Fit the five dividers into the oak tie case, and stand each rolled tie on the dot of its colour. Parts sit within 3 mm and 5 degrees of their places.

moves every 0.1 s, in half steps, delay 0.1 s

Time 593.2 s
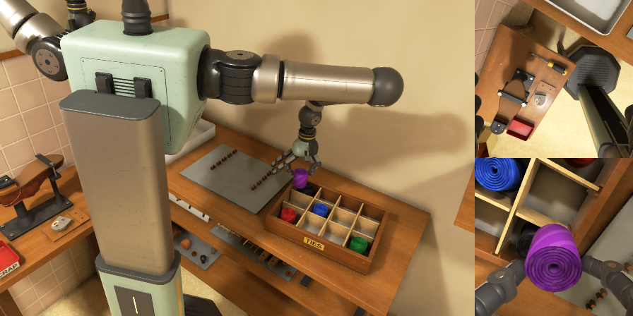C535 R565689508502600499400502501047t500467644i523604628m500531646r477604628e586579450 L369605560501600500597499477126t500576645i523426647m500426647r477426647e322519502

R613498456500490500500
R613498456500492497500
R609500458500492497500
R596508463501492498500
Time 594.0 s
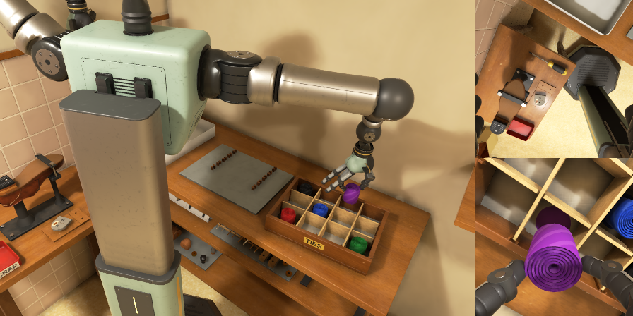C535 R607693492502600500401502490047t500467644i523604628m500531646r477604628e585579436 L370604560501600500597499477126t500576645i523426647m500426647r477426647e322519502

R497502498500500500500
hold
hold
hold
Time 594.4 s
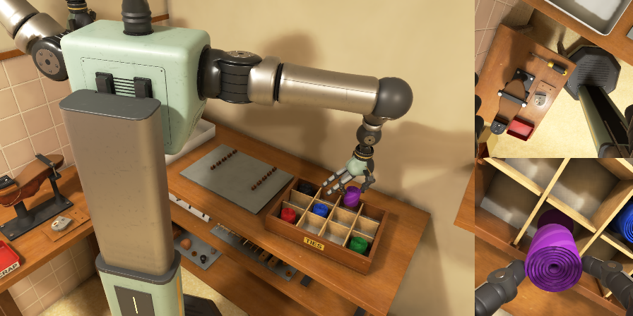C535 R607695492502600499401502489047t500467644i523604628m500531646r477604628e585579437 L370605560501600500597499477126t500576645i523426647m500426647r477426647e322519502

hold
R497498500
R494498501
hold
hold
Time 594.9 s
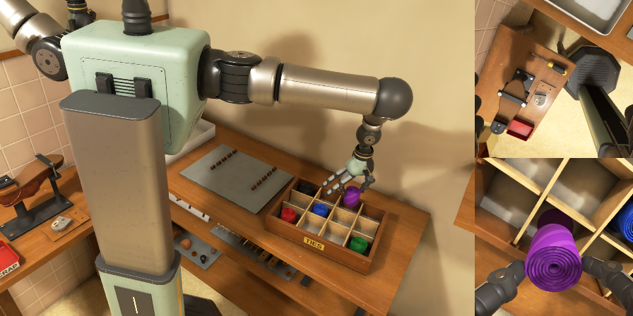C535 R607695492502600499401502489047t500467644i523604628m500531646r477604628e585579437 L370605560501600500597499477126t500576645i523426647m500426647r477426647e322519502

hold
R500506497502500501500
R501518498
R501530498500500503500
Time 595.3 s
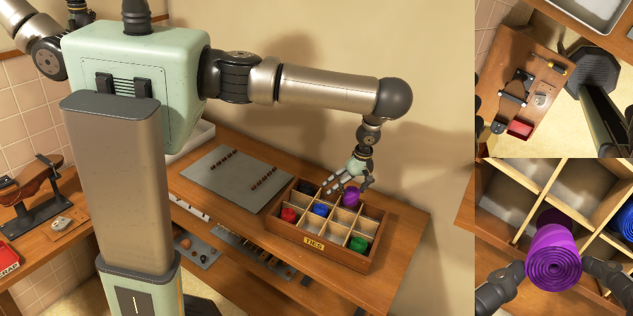C535 R607696492502600500401502489047t500467644i523604628m500531646r477604628e585579437 L370605560501600500597499477126t500576645i523426647m500426647r477426647e322519502

R498540499
R498544499
R498544499
R497540498
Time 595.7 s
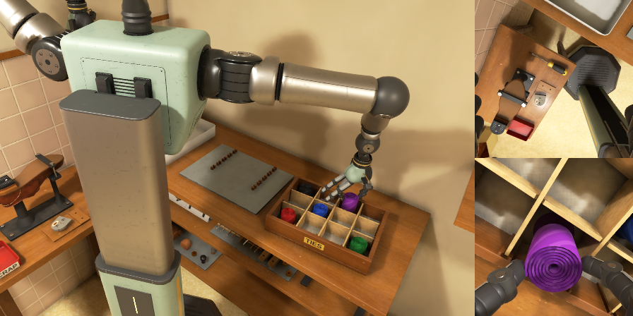C535 R607704492501600500401501489047t500467644i523604628m500531646r477604628e585581442 L370605560501600500597499477126t500576645i523426647m500426647r477426647e322519502

R497534498
R498522499
R500512497
hold
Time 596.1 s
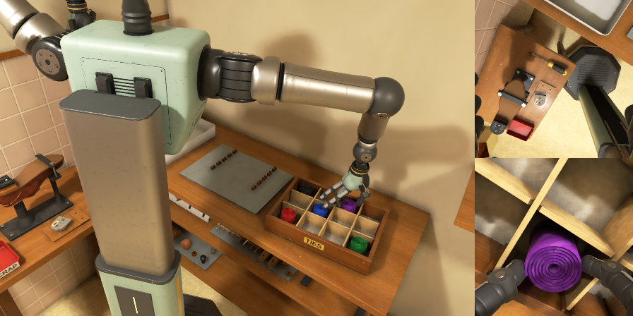C535 R607712492501600500401501489047t500467644i523604628m500531646r477604628e586584447 L370605560501600500597499477126t500576645i523426647m500426647r477426647e322519502

R497500498
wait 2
Rt500500501m500499500
Rt500499500m500499500
Rm500501500
hold
Rt500499500m500501500
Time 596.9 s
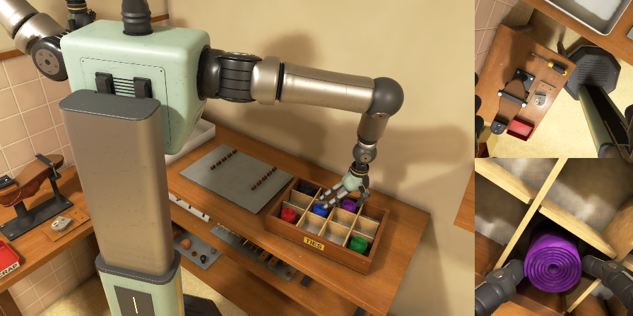C535 R607713492501600500401501489050t500465644i523604628m500533646r477604628e586584448 L370605560501600500597499477126t500576645i523426647m500426647r477426647e322519502

Rm500501500
Rt500498500m500503500
Rt500498500m500502500
Rm500502500
Rr500499501
R498492499i500499501
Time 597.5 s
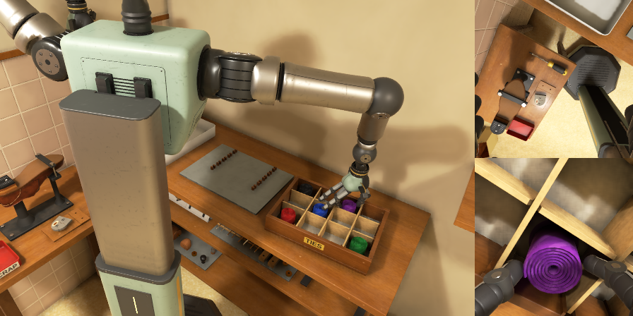C535 R607713492501600500401501489054t500463644i523604628m500535646r477604628e586584448 L370605560501600500597499477126t500576645i523426647m500426647r477426647e322519502

R498482499
R498464499
R498444499t500499501
R492426497
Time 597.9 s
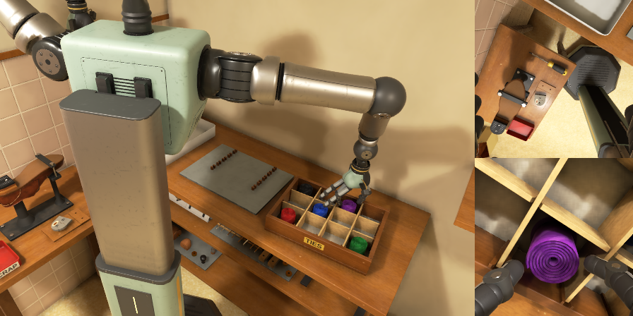C535 R607708492501600500401501489054t500463644i523603629m500535646r477603629e586582445 L370605560501600500597499477126t500576645i523426647m500426647r477426647e322519502

R480416490
R468412487
R456414483
R450420481
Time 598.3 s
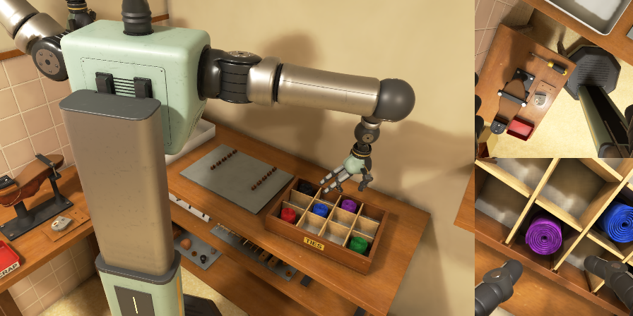C535 R602690491501600500401501489055t500462645i523603629m500535646r477603629e584578433 L370605560501600500597499477126t500576645i523426647m500426647r477426647e322519502

R454430482e484502454
R464444484
R475464490
R486482492
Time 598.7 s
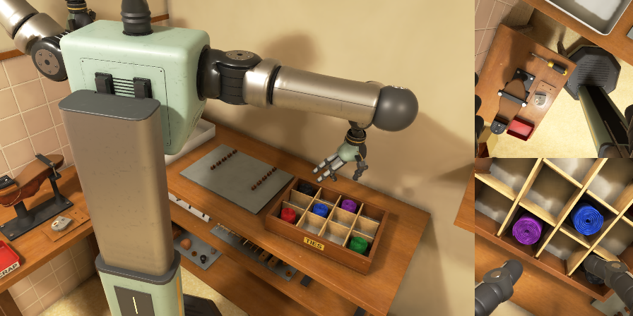C535 R594676487501600500401501489055t500462645i523603629m500535646r477603629e581577422 L369605560501600500597499477126t500576645i523426647m500426647r477426647e322519502

R494492498
hold
hold
hold
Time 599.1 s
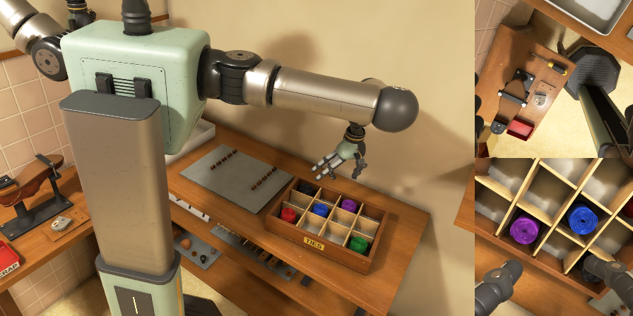C535 R593675487501600500401501489055t500462645i523603629m500535646r477603629e580577420 L370605560501600500597499477126t500576645i523426647m500426647r477426647e322519502

hold
hold
hold
hold
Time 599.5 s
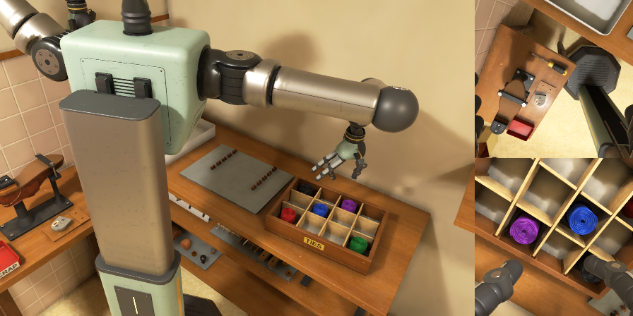C535 R593675487501600500401501489055t500462645i523603629m500535646r477603629e580577420 L370605560501600500597499477126t500576645i523426647m500426647r477426647e322519502

hold
hold
hold
hold
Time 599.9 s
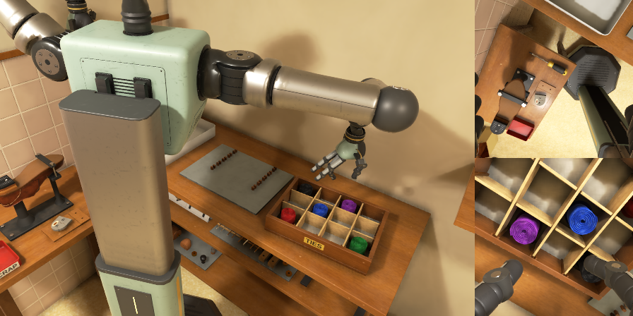C535 R593675487501600500401501489055t500462645i523603629m500535646r477603629e580577420 L370605560501600500597499477126t500576645i523426647m500426647r477426647e322519502

done
